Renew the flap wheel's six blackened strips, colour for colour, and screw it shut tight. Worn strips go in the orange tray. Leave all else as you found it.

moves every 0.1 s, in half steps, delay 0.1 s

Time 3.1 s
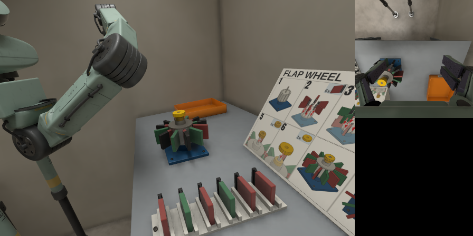C520 R440517427500600500478500598120e466499352

hold
B502502500
B506509500
B511517500
B517526500
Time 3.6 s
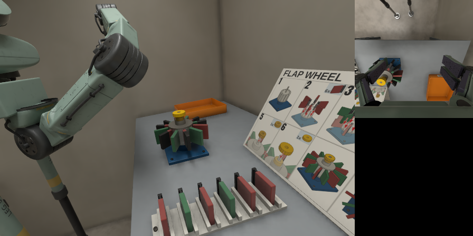C520 R441516430500600500478500598120e467499356

B522532500
B525537500
B526538500
B526538500
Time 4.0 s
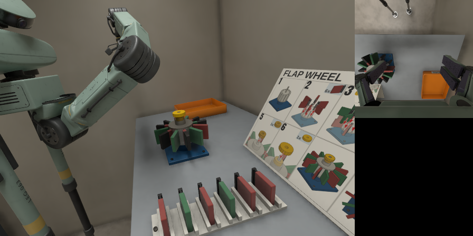C520 R448517447500600500478500598120e474499372

B524536500
B521532500
B516525500
B511516500
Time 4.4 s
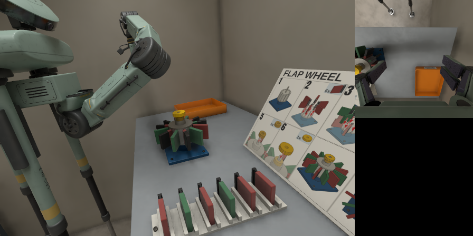C520 R454517462500600500478500598120e480499387

B505508500
hold
hold
hold
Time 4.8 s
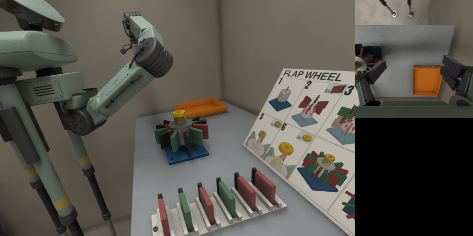C520 R454516464500600500478500598120e480499389

hold
hold
hold
R506504490500504500460
R514508478500512500460
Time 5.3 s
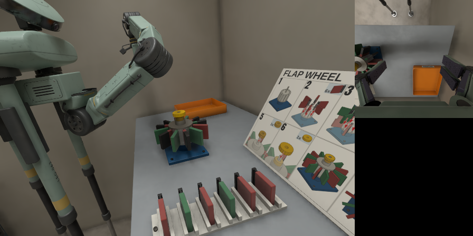C520 R455517464500600500479500598120e480499389

R521512464500534500460
R523512458500556500460
R525514456500576500460
R525514458500588500461e451472423
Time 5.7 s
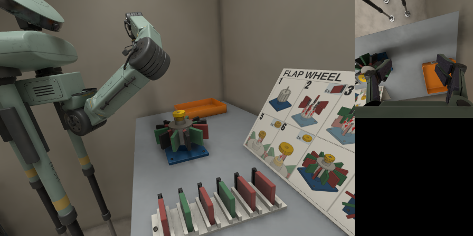C520 R459519456500600500516500599092e476499376

R523514458500594500500e441466425
R523512460500594500500e445472435
R525512460500596500500e465492449
R525512460500596500500e469500453
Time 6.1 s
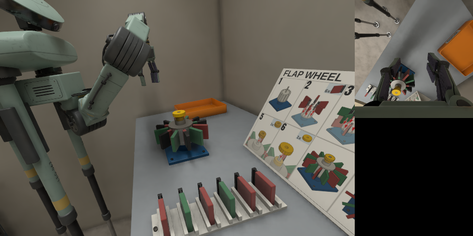C520 R464522447500600500575500566062e466494363

R523514460500594500500e475506458
R523514458500598500500e467500457
R523512458500598500500e473506462
R523512458500598500500e477510464
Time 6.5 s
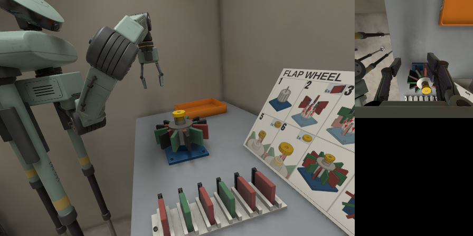C520 R469525439500600500600500502062e460494354

R523512458500596500500e475508466
R523512458500594500500e471504468
R521512458500596500500e467502467
R523512458500598500500e466502469
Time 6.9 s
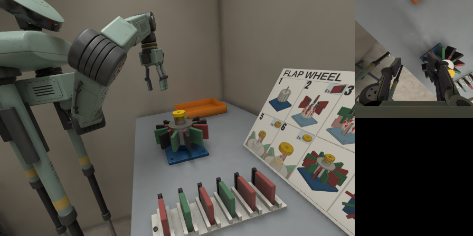C520 R474528430500600501579500438062e454496347

R523512458498598500500e468502473
R521510458500594500500e478510476
R521510458500594500500e488522474
R521510458500596500500e484516478
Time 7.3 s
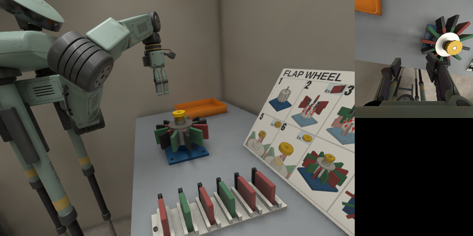C520 R478530421500600501520501402062e449498341

R521512458500596500500e480514478
R521510458498598500500e480512478
R521510458498596500500e484516480
R521510456500596500500e480514480
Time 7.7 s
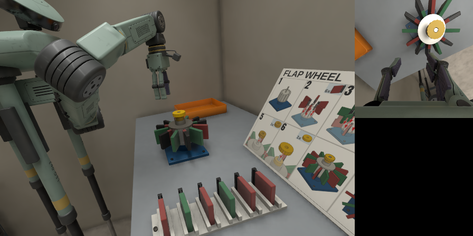C520 R482532412500600500452500412062e445501336

R521510456500594500500e480514480
R521508456500598500500e476508482
R519508458498596500500e476504486
R519508456498594500500e478508486
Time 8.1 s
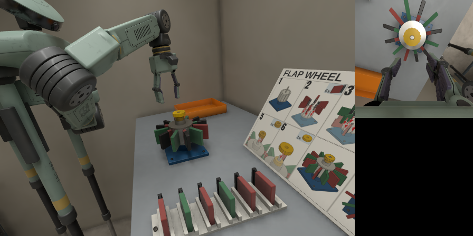C520 R487534403500600500407500464062e440504332

R519510454500582500500e480512484
R521510452500570500500e474504486
R517508460498544498500
R512504470498522498500
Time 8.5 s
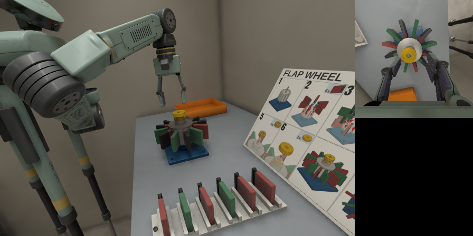C520 R491536394500600500401500512062e435505329

R508502482
R504502492500502500500
R500500500
hold
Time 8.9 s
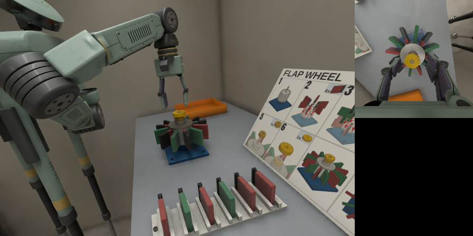C520 R492536392500600500401500516062e434505329

hold
hold
R504510508500498500500
R508522516
R510534518500498500500
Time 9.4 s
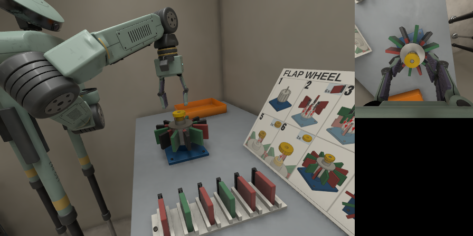C520 R492537393500600500401500515062e435505329

R510540514
R506538508
R502530502
R498516500
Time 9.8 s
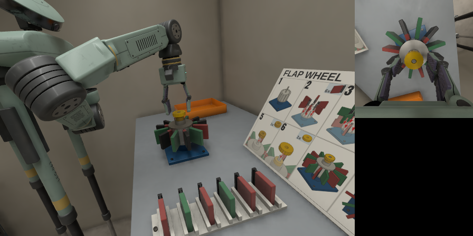C520 R494545395500600500401500514062e437507329

hold
R500500500
R502500500500500500474
hold
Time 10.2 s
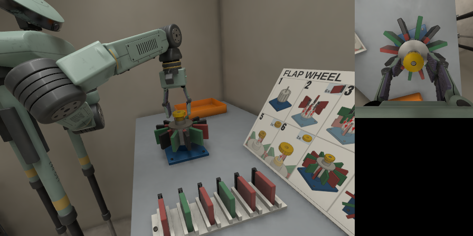C520 R493547395500600500401500514062e437508328

R500500500
hold
hold
hold
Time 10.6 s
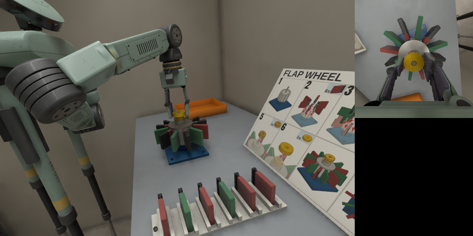C520 R494547395500600500401500514046e437508328

hold
hold
hold
hold
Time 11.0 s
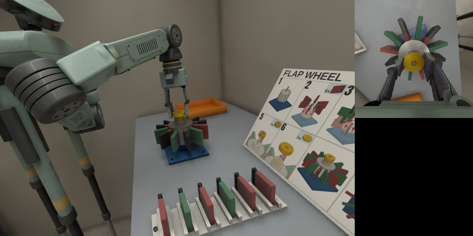C520 R494547395500600500401500514045e437508328

R500500500500468500500e514522496
R500500500500434500500
R500500500500406500500e516522498
R500500500500390500500e504506500
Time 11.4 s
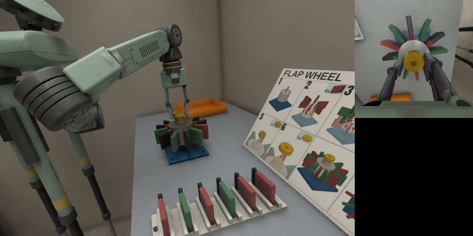C520 R494547395500600500403500475045e440512328

R500500500500382500500e502504500
R500500500500382500500e502502500
R500500500500380500500e500496502
R500500500500382500500e502500502
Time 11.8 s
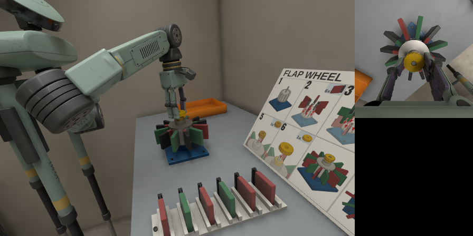C520 R493546395500600500456500410045e440512327

R502500500500380500500e504502502
R502500500498380500500e500496502
R502500500498380500500e496488504
R502500500498380500500e498494502
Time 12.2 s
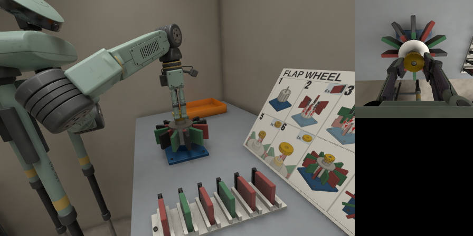C520 R493546395500600500539500408045e440512328

R502500500498380500500e502500500
R502500502500380500500e502496502
R502500502500382500500e500494502
R502500502500382500500e504502500
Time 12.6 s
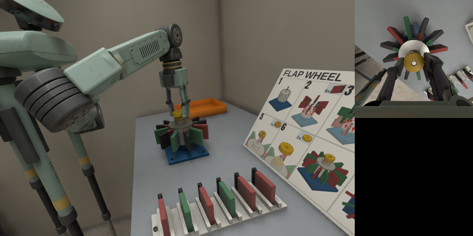C520 R493546395500600500595501470045e440512328

R502500502500382498500e500500500
R500500502500382498500e496496500
R500500502500378500500e502502500
R500500502500380500500e504504500
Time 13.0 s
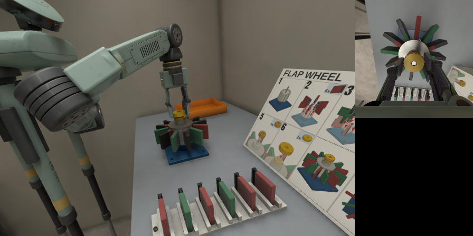C520 R494546395500600500585500552045e440512328

R500500502500380500500e500498500
R500500502500380500500e500500500
R500500502500380500500e502504500
R500500502500382500500e498498500
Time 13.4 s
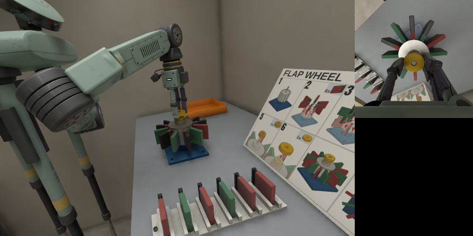C520 R494546395500600500515500599045e440513328

R500500502500398500500e504506498
R500500502500416500510
R500500502500454500500
R500498500500480500500
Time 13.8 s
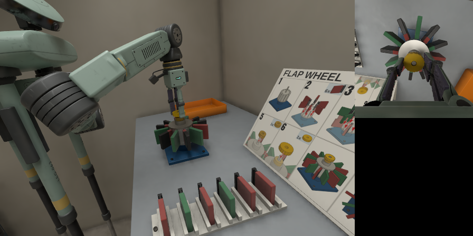C520 R494546395500600500458500591052e443515328

hold
R500500500500506500500
R500502500500532500500
R498500500500562500500e474464502
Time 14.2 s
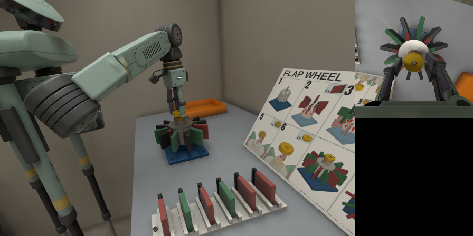C520 R494546395500600500465500594056e442515328

R498498500500592500500
R500500500500610500500e474460506
R502500500502618500500e484478504
R500500500502618498500e492494500
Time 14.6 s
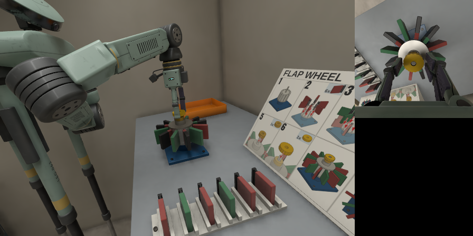C520 R494546395500600500537500593056e437507329

R500500500500620498500e498502498
R500500500500620500500e504508498
R500500500500620500500e502502500
R500500500500620500500e500498500
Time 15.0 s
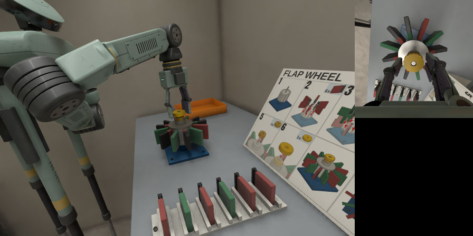C520 R494546395500600500595500532056e437507329

R500500500500618500500e500500500
R500500500502620500500e498498500
R500500500502622500500e498500500
R500500500500618500500e502502500
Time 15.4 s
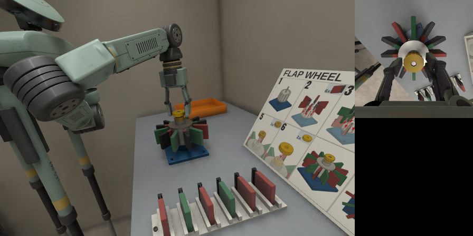C520 R494546395500600500586500449056e436506329

R500500500500616500500e504506500
R500500500500618500500e500500500
R500500500500622500500e496494500
R500500500500620500500e500498500
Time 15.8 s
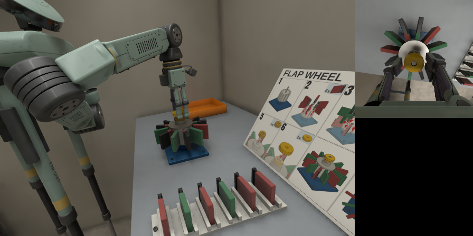C520 R494546395500600500518500402056e436506329

R500500500500620500500e506510498
R500500500500620500500e502504500
R500500500500620500500e498496502
R500500500500618500500e500498500
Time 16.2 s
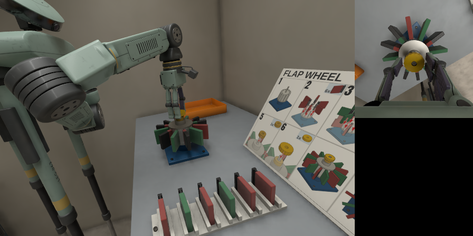C520 R494546395500600500437500422056e437507329

R500500500500620500500e500500500
R500500500500618500500e500500500
R500500500500602500500e496496500
R500500500500582500481e498496500
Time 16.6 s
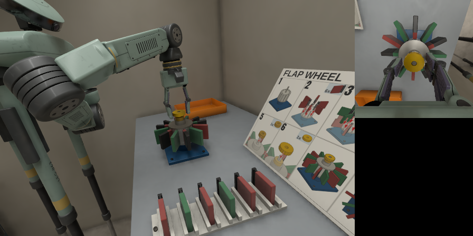C520 R494546395500600500400500492056e436506329

R500500500500550500500
hold
hold
hold
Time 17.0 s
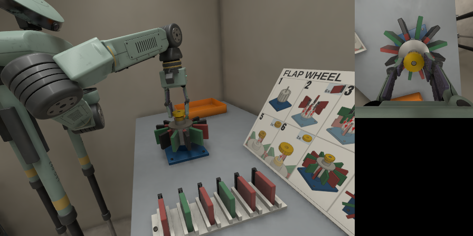C520 R494546395500600500401500514046e436505329

R500500500500500500500
hold
hold
R500500500500468500500
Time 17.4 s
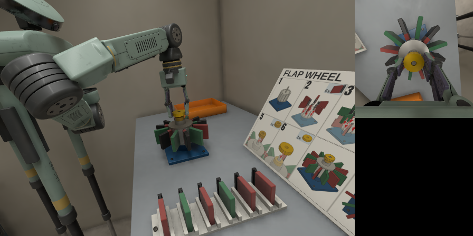C520 R494546395500600500401500514046e436505329

R500500500500434500500e524540492
R500500500500406500500e524538494
R500500500500392500500e516526496
R500500500500384500500e504506500
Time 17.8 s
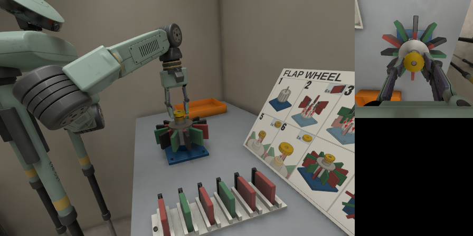C520 R494546395500600500410500456046e440512328

R500500500500378500500e500500500
R500500500500380500500e502502500
R502500500500378500500e502502500
R502500500500382500500e500496502
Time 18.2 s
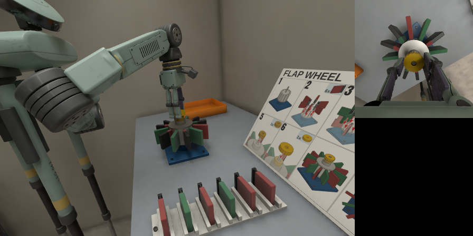C520 R493546395500600500477500403046e440512328

R502500500500382500500e502502500
R502500500500382500500e504504500
R502500500500382500500e500498502
R502500502500380500500e500496502
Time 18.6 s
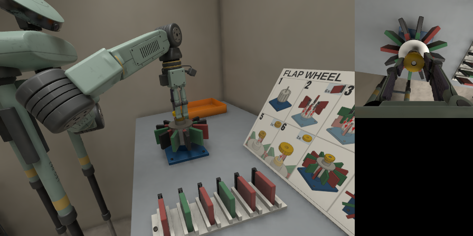C520 R493546395500600500557500418046e440512328

R502500502500378500500e504502500
R502500502500378500500e502500500
R500500502500380500500e496490502
R500500502500382500500e496492502
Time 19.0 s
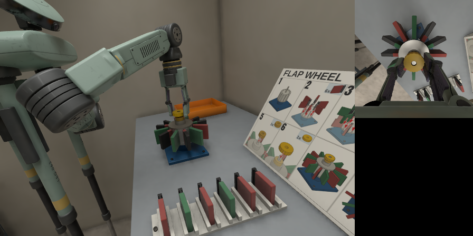C520 R494546395500600500600500491046e440512328

R500500502500382500500e502502500
R500500502500380500500e502502500
R500500502500380500500e498498500
R500500502500378500500e502502500
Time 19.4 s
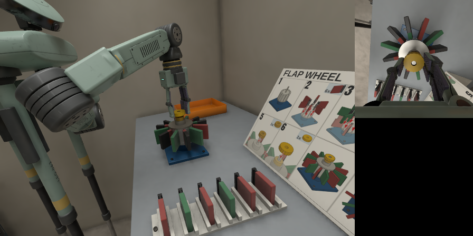C520 R494546395500600500571500570046e440512328

R500500502500382500500e502502500
R500500502500380500500e498498500
R500500502500384500500e502502500
R500500502500398500500e498498500
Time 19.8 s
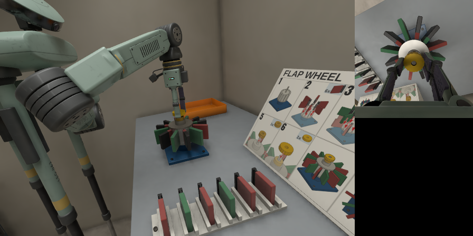C520 R494546395500600500495500600046e440512328

R500500502500416500510e504504500
R500500500500450500500
hold
hold
